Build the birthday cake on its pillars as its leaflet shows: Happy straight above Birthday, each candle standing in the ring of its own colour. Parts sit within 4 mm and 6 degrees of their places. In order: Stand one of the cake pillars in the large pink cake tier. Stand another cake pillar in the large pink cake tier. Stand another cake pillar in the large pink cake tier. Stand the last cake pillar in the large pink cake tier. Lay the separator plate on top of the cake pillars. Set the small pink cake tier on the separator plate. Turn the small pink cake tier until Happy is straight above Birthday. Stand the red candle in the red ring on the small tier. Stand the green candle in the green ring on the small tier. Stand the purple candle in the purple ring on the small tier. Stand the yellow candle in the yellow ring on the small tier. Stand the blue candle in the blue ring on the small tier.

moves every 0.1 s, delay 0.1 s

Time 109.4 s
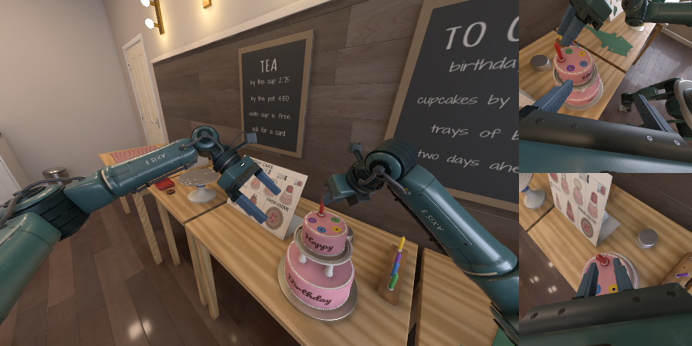C524 R551567353487577562598500520029e599574280 L507559337573563475467501406110e408547310

R544528479498507500500
R544529480498507500500
R544529480498507500500
R543528480498506500504e522511460
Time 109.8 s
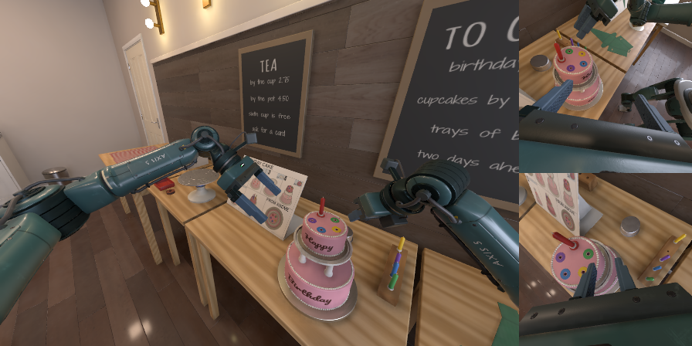C524 R571578343493579561599501510033e614581261 L507559337573563475467501406110e408547310

R543528480498506499500
R544529480498507499500
R544530480498507500500
R541532480498506500503
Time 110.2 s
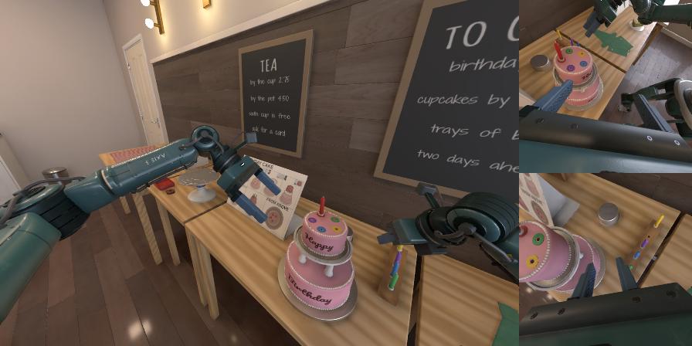C524 R589589335499580560600500501037e622583243 L507559337573563475467501406110e408547310

R530539485499504500500
R518545491499503500500
R509541496
R503532498
